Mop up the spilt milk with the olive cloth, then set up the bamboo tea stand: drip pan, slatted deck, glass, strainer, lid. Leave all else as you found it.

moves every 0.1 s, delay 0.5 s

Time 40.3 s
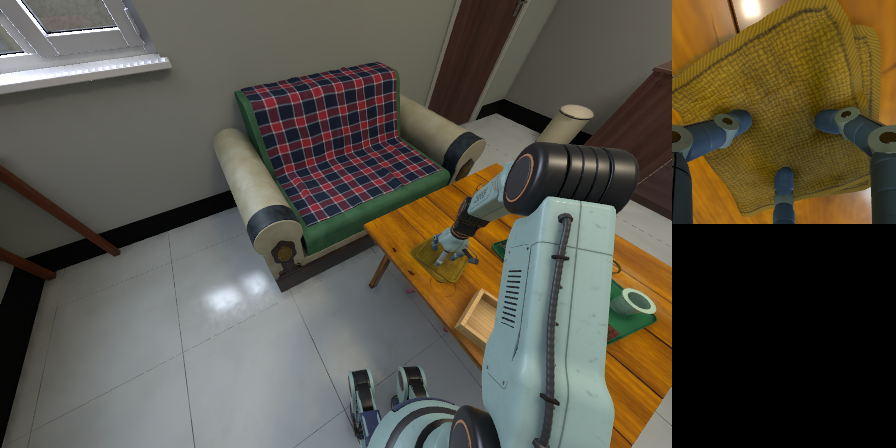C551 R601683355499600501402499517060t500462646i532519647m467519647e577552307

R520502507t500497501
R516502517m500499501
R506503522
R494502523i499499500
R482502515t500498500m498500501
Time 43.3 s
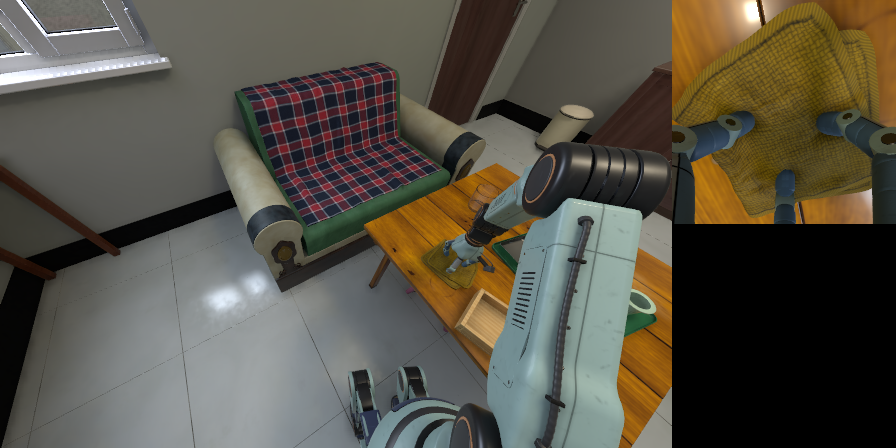C551 R610683349500600501402500517060t500464647i532521647m466521647e582550305

R477502521i497499500
R467502519m498501501
R462502518i497501500m501500500
R461502518t500506499i493498499m507497499
R461502518t500511498i488495497m512494497
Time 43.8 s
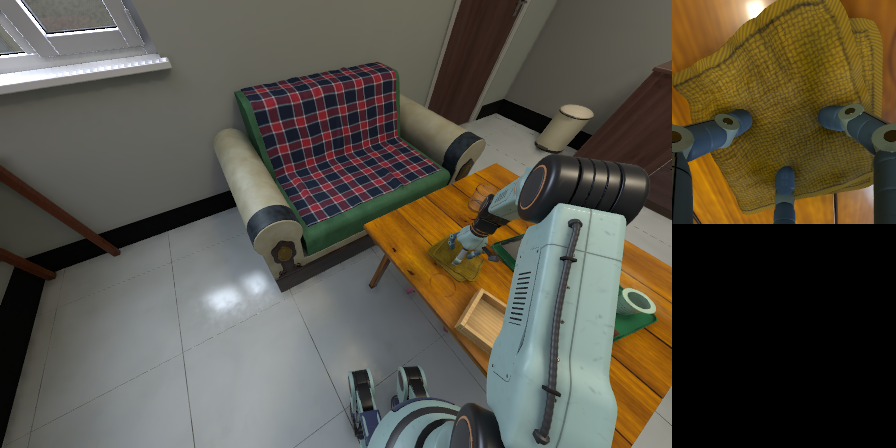C551 R616683359499600500402499518061t500462646i536519647m469518646e585557307

R461502518t500511498i488495497m512494497
R461502518i493498499m507497499
R461501518t500504500i498500501m502500501
R461501517i501502502m499501502
R461501517t500501501
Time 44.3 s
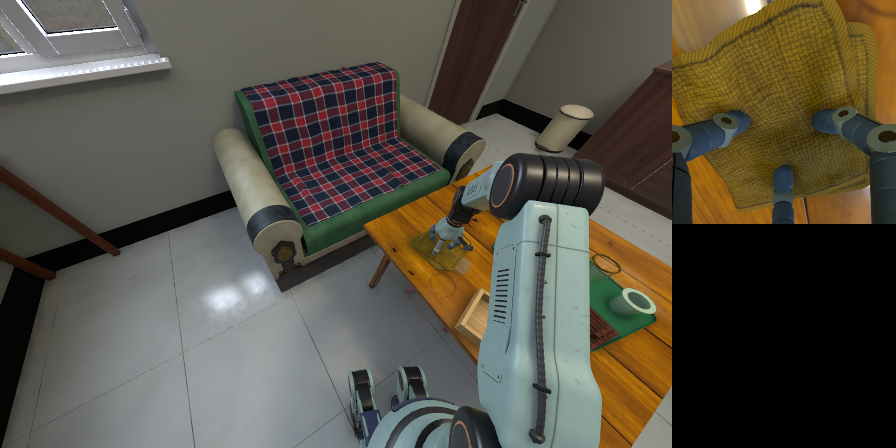C551 R598684369500600500402500517053t500462646i530515646m472515646e576559311

R464501517i502502501m498501501
R467501515
R475501511m498502501
R484502507
R492502503t500501500i501502501
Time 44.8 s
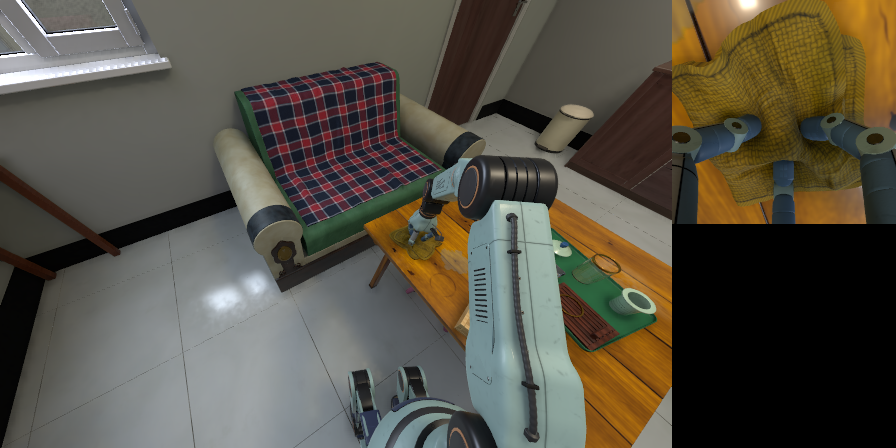C551 R578684378501600500402500517036t500470645i522512645m480511645e565561315

hold
Ri502502501
Rt500501500
R499501501m498502501
R499496500
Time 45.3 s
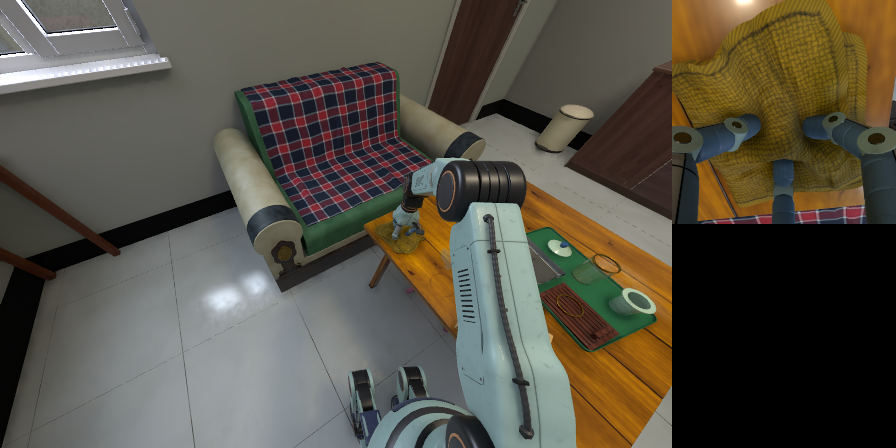C551 R565684384500600500402500517038t500470646i523513645m479512645e558565317

R499490500
R500478500500501500500
R501466500500502500500t500496501i505503501m493504501
R502455498500505500500t500492500i508505500m490506500
R503447497500507500500i507504500
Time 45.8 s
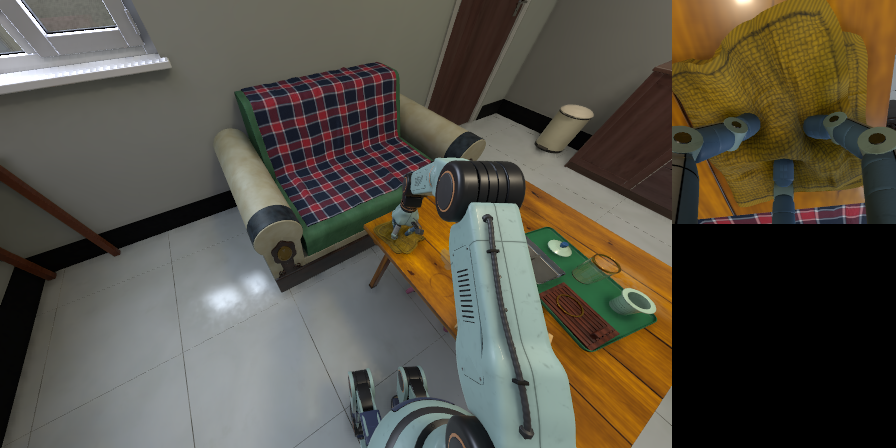C551 R565683384500600500402500517040t500469646i524513645m478512646e558565317

R506446494500508500500m495503500
R509445492499510500500
R513449488499511501500
R519451483500511501500
R526459476500511500500
